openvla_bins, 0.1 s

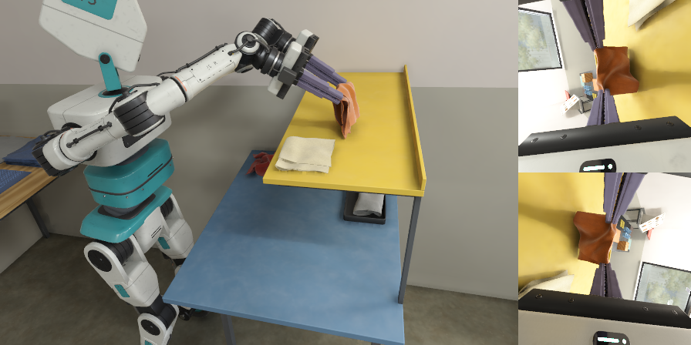R 197 -192 939, 89 43 16, 43 -68 -59, 2. L 227 -250 1031, 82 57 -7, -43 69 58, 3. Base. Camera 841, -9 -85 -52

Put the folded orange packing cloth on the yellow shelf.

123 130 131 128 128 128 0 123 129 130 128 128 128 11 128 128 128
